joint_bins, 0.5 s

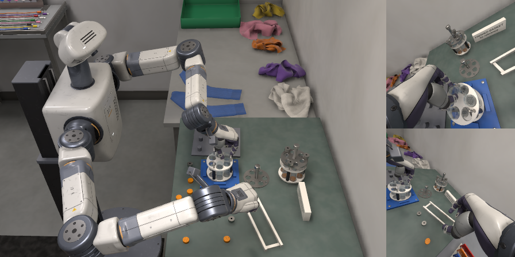R joints 86 75 -70 88 118 -66 -20, 559 -376 183, 0 30 -95, 82 55 18, 21, tips 15 22 125, 15 71 126, 7 44 74, -10 40 66, -22 39 59. L joints 102 1 -98 91 67 -96 111, 536 -80 92, 0 0 -100, -93 -37 -1, 11, tips 16 -27 124, 15 -62 125, 6 -45 63, -10 -43 56, -22 -42 51. Torso joints 619. Camera 495 -1081 1069, -6 76 -65, 100 4 -4

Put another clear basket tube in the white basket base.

128 128 128 128 128 128 128 54 128 128 128 128 128 128 128 128 128 128 128 128 128 128 128 128 128 128 128 128 128 128 67 127 141 129 127 114 129 128 129 132 128 129 131 128 129 131 128
